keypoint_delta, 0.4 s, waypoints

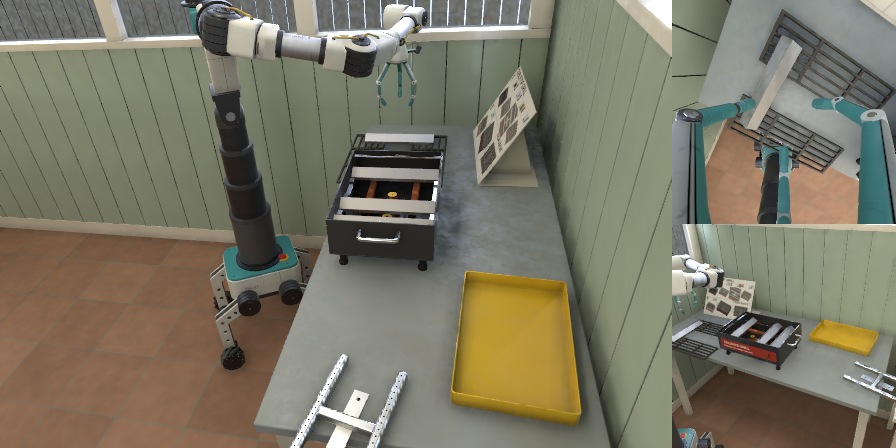R 168 709 1789, 1 100 1, -22 1 -98, 92, tips 0 -53 199, 45 26 199, -45 26 199. Base. Camera 908, -5 57 82, 100 9 0

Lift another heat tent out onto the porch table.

R478480343498501503496500494t500500500i500500500m500500500 B500500500
